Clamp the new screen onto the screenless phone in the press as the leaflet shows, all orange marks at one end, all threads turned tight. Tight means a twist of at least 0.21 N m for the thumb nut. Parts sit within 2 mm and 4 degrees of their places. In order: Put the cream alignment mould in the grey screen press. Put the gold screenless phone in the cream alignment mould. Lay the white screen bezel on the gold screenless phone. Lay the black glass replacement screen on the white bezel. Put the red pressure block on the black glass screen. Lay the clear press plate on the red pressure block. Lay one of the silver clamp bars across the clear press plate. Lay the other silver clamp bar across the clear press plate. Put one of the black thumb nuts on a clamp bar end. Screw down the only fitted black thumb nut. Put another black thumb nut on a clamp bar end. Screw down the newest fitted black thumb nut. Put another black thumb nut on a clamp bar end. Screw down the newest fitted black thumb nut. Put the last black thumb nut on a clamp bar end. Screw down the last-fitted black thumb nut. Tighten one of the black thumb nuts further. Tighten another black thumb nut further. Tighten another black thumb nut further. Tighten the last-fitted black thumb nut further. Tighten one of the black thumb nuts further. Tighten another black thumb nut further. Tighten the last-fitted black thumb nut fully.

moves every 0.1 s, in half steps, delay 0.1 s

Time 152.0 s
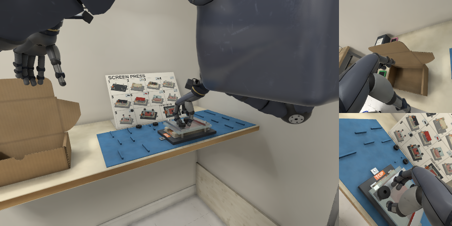C516 R507555417500600500425500567035t513521624i523571625m506572625r490540566l479539560e598538391 L411506371500600500590500456096t515512623i521394624m504394625r487393622l472396602e415498292

R465500462
R463498463t508504500i500501500
R492498451t510509500
R528502444t506510500
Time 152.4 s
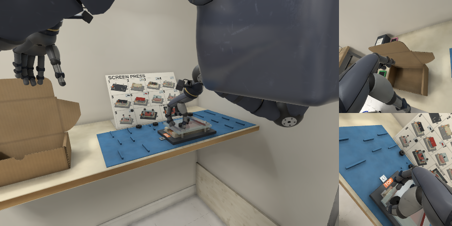C516 R502555408500600500425500567036t515520624i524572625m506572625r490540566l479539560e593540387 L411506371500600500590500456096t515512623i521394624m504394625r487393622l472396602e415498292

R545502484t501502500
R545500533t498499500
R552500555e552480526
R552502555m498491498
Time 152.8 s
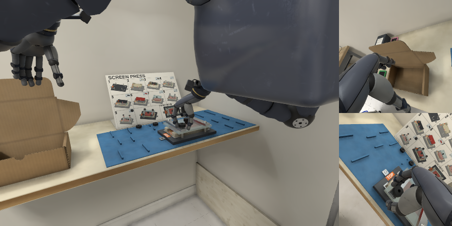C516 R510555410499600500425499566041t516522624i525579626m507577626r490540566l479539560e603538388 L410507370500600500590500456096t515512623i521394624m504394625r487393622l472396602e415498291

R508502552i498493499m499492498
R456500540i498492499m500499500
R446498505i500498500
R464500468
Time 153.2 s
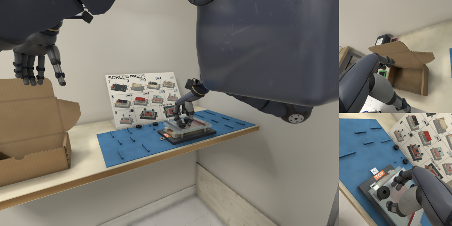C516 R507555417500600500425500567035t513521624i523571625m506571625r490540566l479539560e598537391 L411506371500600500590500456096t515512623i521394624m504394625r487393622l472396602e415498292

R466500460i500501500m500501500
R463500463t508504500
R490500450t510509500
R528502444t506510499
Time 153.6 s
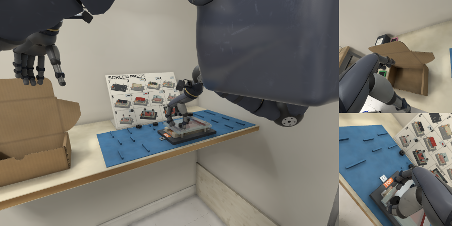C516 R502555408500600500425500567036t515521624i523572625m506572625r490540566l479539560e593540388 L411506371500600500590500456096t515512623i521394624m504394625r487393622l472396602e415498292

R545500484t501502500
R545500533t498499500
R552502555
R552502555m498491498
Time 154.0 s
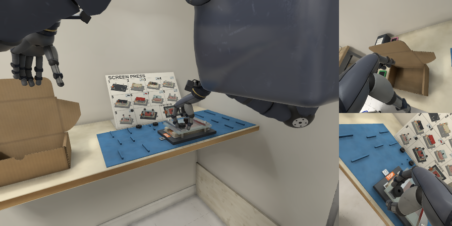C516 R510555410499600500425499566040t516522624i525579626m507577626r490540566l479539560e603539388 L410507370500600500590500456096t515512623i521394624m504394625r487393622l472396602e415498291

R510502550i499493500m499493499
R456500540i499492500m500499500e453494531
R446500505i500498500
R463500470
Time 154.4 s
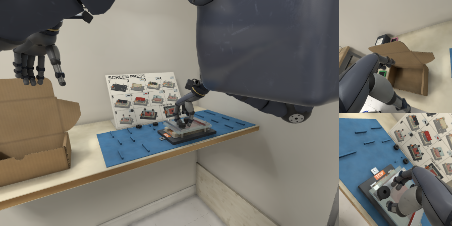C516 R507555417500600500425500567034t513522624i524571626m506571625r490540566l479539560e599537392 L411506371500600500590500456096t515512623i521394624m504394625r487393622l472396602e415498292

R466500460i500501500
R463498463t508504501
R490500450t510509500
R528502444t506509500
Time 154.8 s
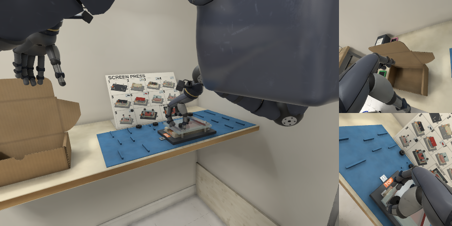C516 R502555408500600500425500567036t515521625i524572625m506572625r490540566l479539560e594540388 L411506371500600500590500456096t515512623i521394624m504394625r487393622l472396602e415498292

R545500484t501502500
R545498533t498499500
R552502555
R551504549m498491498
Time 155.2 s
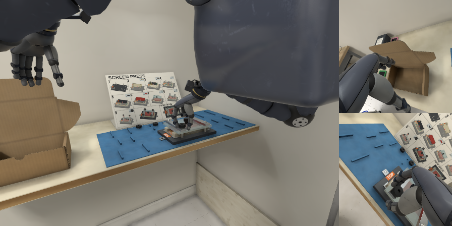C516 R510555410499600500425499566040t516522624i525578626m507577626r490540566l479539560e603538388 L410507370500600500590500456096t515512623i521394624m504394625r487393622l472396602e415498291

R510502521i498493499m499493498
R461500490i499491499m500499500
R457500485i500494499
R478500493i500495499
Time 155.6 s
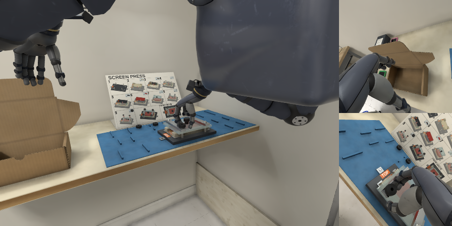C516 R508555412500600500425500567034t515522624i524571625m507571625r490540566l479539560e600539389 L411506371500600500590500456096t515512623i521394624m504394625r487393622l472396602e415498292

Ri500499500m500501500
Ri500502500
hold
hold
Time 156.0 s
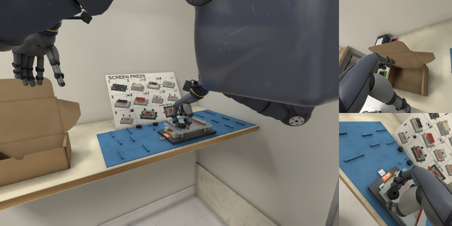C516 R507555412500600500425500567035t515522624i524571625m507572625r490540566l479539560e599539389 L411506371500600500590500456096t515512623i521394624m504394625r487393622l472396602e415498292

R477500494
R466500486
R486498464
R516498451e514506483
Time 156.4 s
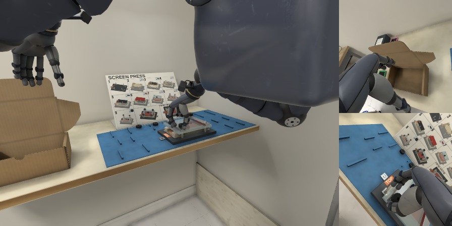C516 R503555408500600500425500567035t515522624i524571625m507572625r490540566l479539560e595540387 L410507371500600500590500456096t515512623i521394624m504394625r487393622l472396602e415498292

R535500485
R540500534
R548502557
R553504558m498491498
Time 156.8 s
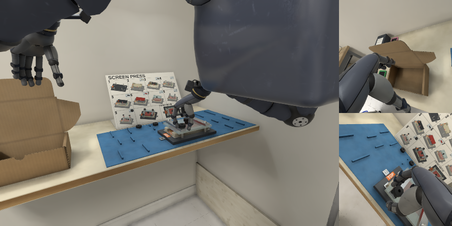C516 R510555410499600500425499566041t515522624i525577626m507577626r490540566l479539560e604538389 L410507370500600500590500456096t515512623i521394624m504394625r487393622l472396602e415498291

R511504551i498494500m498492498
R459500540i498492500m499498500
R446498505i500498500m500501500
R463500470i501500500
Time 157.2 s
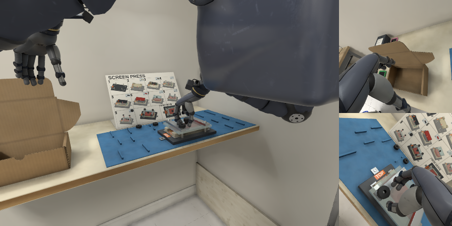C516 R507555417500600500425500567035t513521624i523571625m506571625r490540566l479539560e599537392 L411506371500600500590500456096t515512623i521394624m504394625r487393622l472396602e415498292

R465500462i500501500
R463498463t508504500
R490498447t511509500i500501500
R527500443t509511500
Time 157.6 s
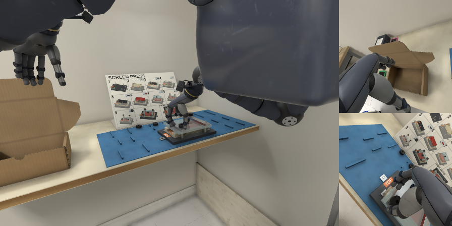C516 R502555408500600500425500566037t515520624i523572625m506572625r490540566l479539560e594540388 L411506371500600500590500456096t515512623i521394624m504394625r487393622l472396602e415498292

R543502483t501502500
R545500533t498499500
R552502555m499498500e552478526
R553504553m498492499
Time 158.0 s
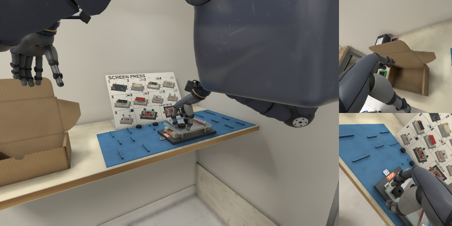C516 R510555410499600500425499566041t516522624i526577626m507579626r490540566l479539560e604538389 L410507370500600500590500456096t515512623i521394624m504394625r487393622l472396602e415498291

R512504525i498494499m498491499
R463500494i497490499m500498500 L504498501
R457498485i499494499
R478498490m500501500 L495502497
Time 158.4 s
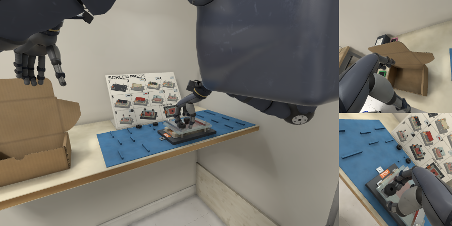C516 R508555412500600500425500567034t515522624i523570625m506571625r490540566l479539560e600538390 L411506371500600500590500456096t515512623i521394624m504394625r487393622l472396602e415498292

R494500498i501500500m500501500
Ri500502501
R502496504t500496500i500506501m500504500
R494474508
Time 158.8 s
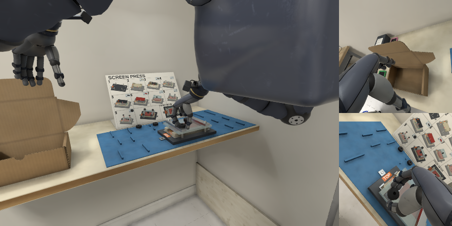C516 R507555412500600500425500567036t515521624i523572626m506572625r490540566l479539560e600538390 L411506371500600500590500456096t515512623i521394624m504394625r487393622l472396602e415498292

R485454519t500497500
R470462545
R454482571 L500500500
R447494582
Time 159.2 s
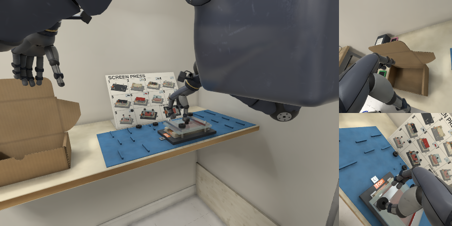C516 R501548421500600500425500567042t515518624i523575626m506575625r490540566l479539560e591535397 L411506371500600500590500456096t515512623i521394624m504394625r487393622l472396602e415498292

R447498582
R445500581
R445500581e451466540
R447500582e460452552
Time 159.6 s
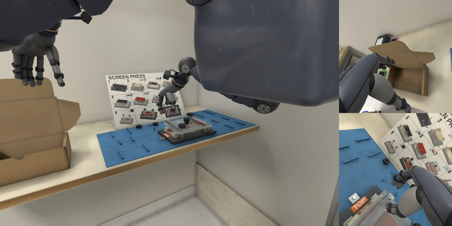C516 R489548439501600499425501566042t515518624i523575626m506575625r490540566l479539560e579529405 L411507371500600500590500456096t515512623i521394624m504394625r487393622l472396602e415498292

R446504584e457450546
R449520579e452462528
R456538569
R469554546
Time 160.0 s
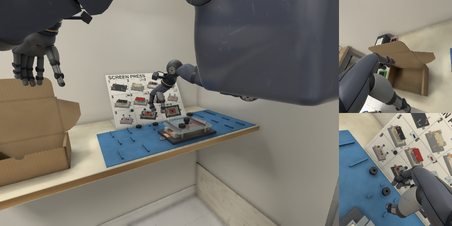C516 R477552456501600499425501566042t515518624i523575626m506575625r490540566l479539560e569520412 L411507371500600500590500456096t515512623i521394624m504394625r487393622l472396602e415498291

R484558523502500501500
R496542509
hold
hold
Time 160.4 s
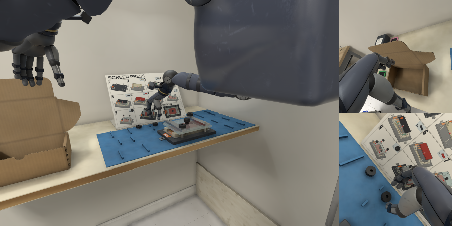C516 R475561460500600499425501566042t515518624i523575626m506575625r490540566l479539560e566520411 L411506371500600500590500456096t515512623i521394624m504394625r487393622l472396602e415498291

R501500498
R501504498
R501522498
R503540499
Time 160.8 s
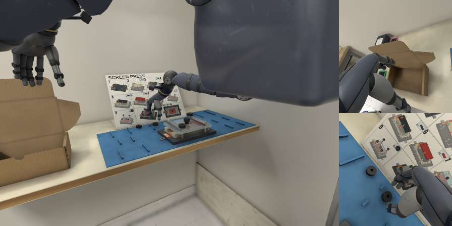C516 R475563459500600500425500566042t515518624i523575626m506575625r490540566l479539560e566521410 L411507371500600500590500456096t515512623i521394624m504394625r487393622l472396602e415498291

R501540498
R501532498
R500518500
hold
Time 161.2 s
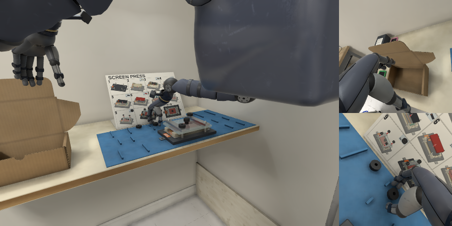C516 R476570459500600500425500566042t515518624i523575626m506575625r490540566l479539560e566522409 L411507371500600500590500456096t515512623i521394624m504394625r487393622l472396602e415498292

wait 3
Rt500505500i500495500m500496500
Rt500506500i500494500m500495500
Ri500494500m500495500
Rt500505500i500494500m500495500
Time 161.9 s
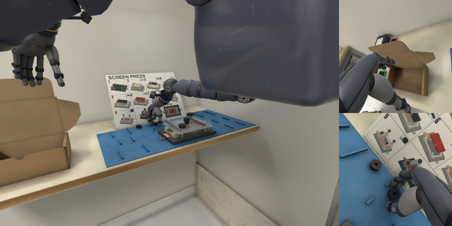C516 R475570459500600500425500566033t515523624i523570626m506571625r490540566l479539560e566522409 L411507371500600500590500456096t515512623i521394624m504394625r487393622l472396602e415498292

Rt500504500i500494500m500495500
Rt500504500i500494500m500495500
Rt500501500i500498500m500495500
Ri500497499m500499500
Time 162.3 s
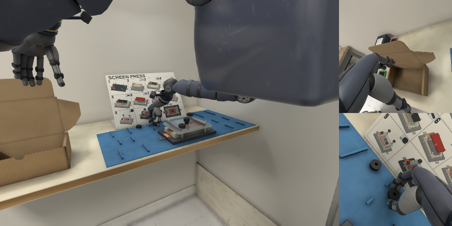C516 R475570459500600500425500566025t515526625i524565626m506566626r490540566l479539560e566522409 L411507371500600500590500456096t515512623i521394624m504394625r487393622l472396602e415498291

Rt500506499i500496499m500499499l500500499
Rt501511497i499494498m500497498r500500497l500500498
Rt501512497m500496498l501500497
Ri499493498m500495498r500500497
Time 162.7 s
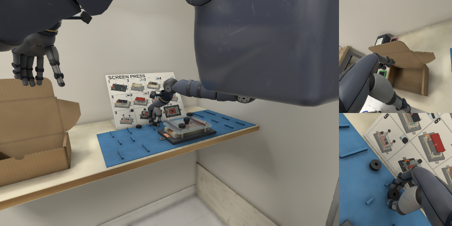C516 R475570459500600500425500566023t515527624i524564626m506565625r490540564l479539558e566522409 L411507371500600500590500456096t515512623i521394624m504394625r487393622l472396602e415498291

Rr500500497l501501497
Rr500500497
Rt501511497r500500497l500500498
R500494500t501512497r500500497l500500498
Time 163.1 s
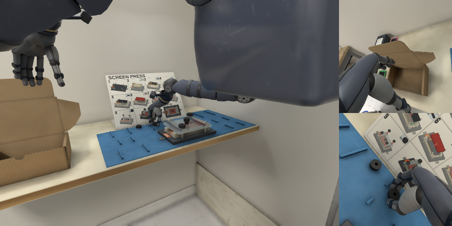C516 R475570459500600500425500566022t515527624i524563625m506565625r491540561l479540555e566522409 L411507371500600500590500456096t515512623i521394624m504394625r487393622l472396602e415498292

R501468498l500500498
R504440498m500495498r499501498l500501498
R511420488
R520414475
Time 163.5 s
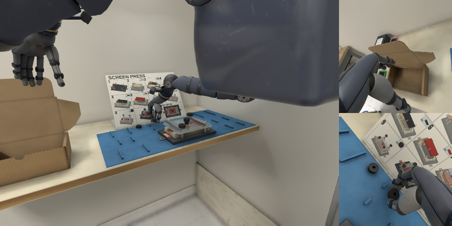C516 R476561459500600500425500567022t515527624i524563626m506565625r490540558l479540553e568521411 L411507371500600500590500456096t515512623i521394624m504394625r487393622l472396602e415498291

R535430456r500501499l500501499
R550456437
R559480427
R558494428r500501499l500501499e560526483
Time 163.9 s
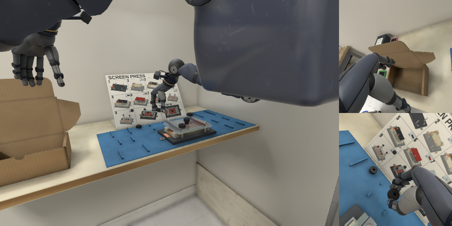C516 R485547448500600501425499567022t515527624i524563626m506565625r490541557l478541552e578525409 L411507371500600500590500456096t515512623i521394624m504394625r487393622l472396602e415498291

R544500445
R525502466
R511504483
hold
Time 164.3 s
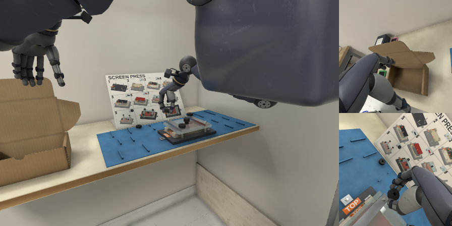C516 R493547438500600500425499567022t515527624i524563626m506565625r490542556l478542551e585528407 L411506371500600500590500456096t515512623i521394624m504394625r487393622l472396602e415498292

hold
hold
R501512498497500501500
R501526498496500502500
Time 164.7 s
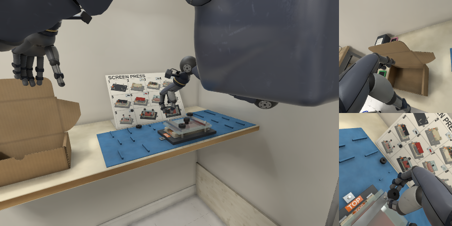C516 R493548437500600499425500566022t515527624i524563626m506565625r490542556l478542551e585528407 L411506371500600500590500456096t515512623i521394624m504394625r487393622l472396602e415498292

R501528498
R500520500
R500514500
R501510498
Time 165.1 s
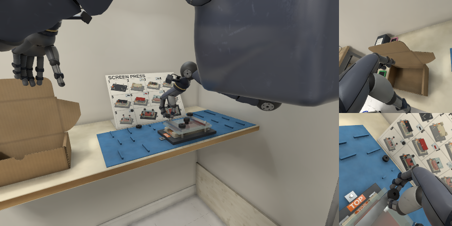C516 R493553437499600498425501566022t515527624i524563626m506565625r490542556l478542551e586530405 L411506371500600500590500456096t515512623i521394624m504394625r487393622l472396602e415498292

R501508498
R500506500
R500504500
hold
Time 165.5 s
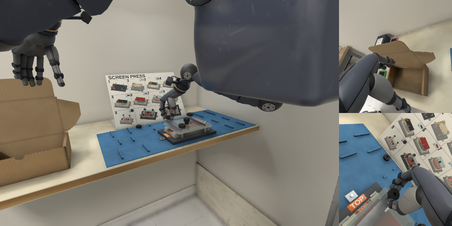C516 R493554437499600498425500566024t515526624i524564626m506566625r490542556l478542551e587530405 L411507371500600500590500456096t515512623i521394624m504394625r487393622l472396602e415498291

hold
Rt501506499i499496499m500497499
Rt500499500i500499500m500499500
Rt500498500i500502500m500502500
Rt500497500i500503500m500503500
Rt500497500i500504500m500504500
Rt500496500i500507500m500505500r500499502l500499501
Rt500498500m500503500r500497503l501497503
Rr500499506l500499504
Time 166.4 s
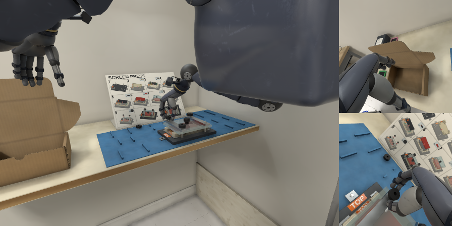C516 R493555437499600498425501566033t515522624i524570626m506571625r490541557l478541551e587530404 L411507371500600500590500456096t515512623i521394624m504394625r487393622l472396602e415498292

Rr500500504l500499503
Rr500500503l500501504
Rr500500502l501499504
Rr500500502l501499504
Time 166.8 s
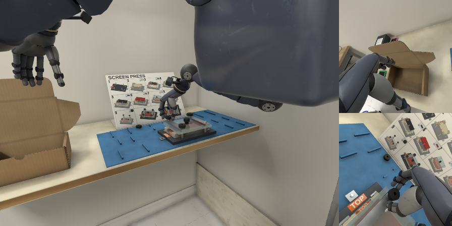C516 R493554437499600498425501566035t515522624i524572626m506571625r490540562l478540556e587530404 L411506371500600500590500456096t515512623i521394624m504394625r487393622l472396602e415498292

Rr500500502
Rr500500502
Rr500500502
R489500498
R471498493503500499500
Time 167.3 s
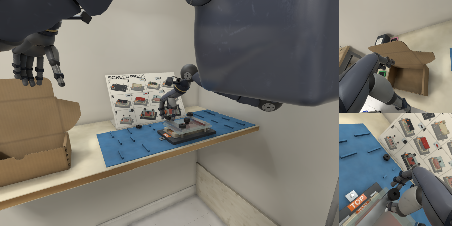C516 R493554437499600498425501567035t515522624i524572626m506571625r490540565l479539560e586530404 L411506371500600500590500456096t515512623i521394624m504394625r487393622l472396602e415498292

R476498474504500498500
R505500450i499499500
R527502463
R537500513
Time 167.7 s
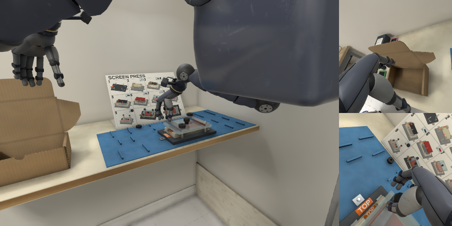C516 R491554430500600500425500566035t515522624i524572626m506571625r490540566l479539560e586532402 L410507371500600500590500456096t515512623i521394624m504394625r487393622l472396602e415498292

R544500549
R558502561
R536504554m498490498
R482502548i498491499m499496500 L506496502
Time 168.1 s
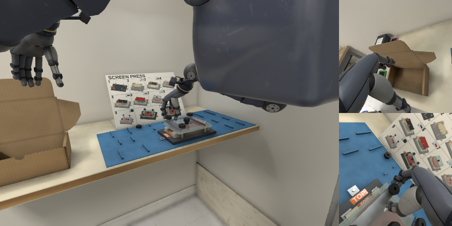C516 R499554439500600500425500566039t515522624i525578626m506573625r490540566l479539560e593530405 L410507371500600500590500456096t515512623i521394624m504394625r487393622l472396602e415498291

R447496525m500500501
R454498483i500499499m500501500 L494502498
R465500462i500501500
R460500463
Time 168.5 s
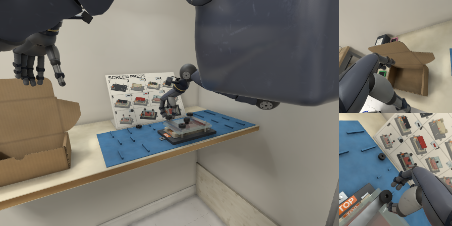C516 R492555441501600500425501567037t509519624i523571625m506571625r490540566l479539560e584529405 L410507371500600500590500456096t515512623i521394624m504394625r487393622l472396602e415498292

R473500458t508506500
R510500442t508510500e518514484
R538502458t503505500
R545500511t500501500
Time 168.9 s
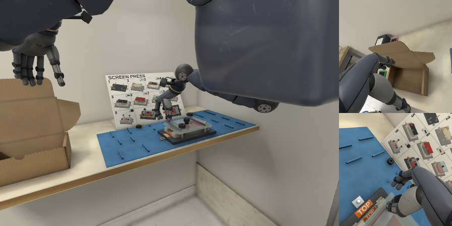C516 R490555430500600500425500566034t516523624i523572626m506572625r490540566l479539560e586532402 L410507371500600500590500456096t515512623i521394624m504394625r487393622l472396602e415498292

R547500549t498499500
R559502559
R535504552t499499500m499491499
R479504549i498491499 L506498502
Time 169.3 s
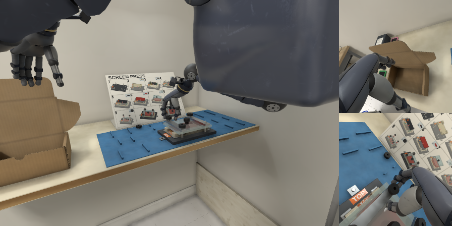C516 R499555439500600500425500566038t515522624i524578626m506573625r490540566l479539560e593529405 L410507371500600500590500456096t515512623i521394624m504394625r487393622l472396602e415498292

R447498525m500499500 L503500499
R455498481i500499500m500501500 L495502497
R465498462 L495502497
R460498463
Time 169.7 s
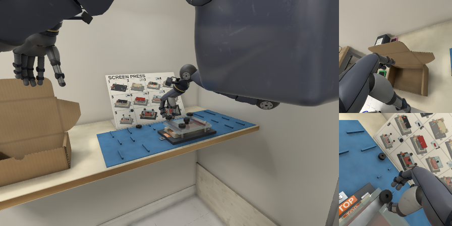C516 R492555441501600500425501567038t509519624i523571625m506571625r490540566l479539560e584529405 L410507371500600500590500456096t515512623i521394624m504394625r487393622l472396602e415498292

R473498458t508506500
R509500441t508510500
R537502460t503505500
R544500513t500501500
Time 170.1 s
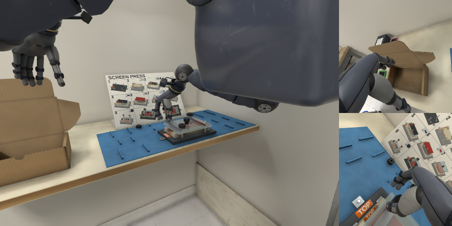C516 R490555430500600500425500566034t516523625i523571626m506572625r490540566l479539560e585532402 L410507371500600500590500456096t515512623i521394624m504394625r487393622l472396602e415498291

R550500548t498499500
R560502558
R535504552t499499500m498490498 L502500504
R479504549i498490499m499496499
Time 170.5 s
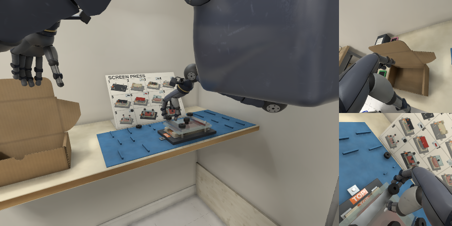C516 R499555439500600500425500566038t515522625i525578626m506573626r490540566l479539560e593530405 L410507371500600500590500456096t515512623i521394624m504394625r487393622l472396602e415498292

R447498525m500499500e446486519
R455498481i500499500m500501500 L495502497
R465500462i500501500
R460498463
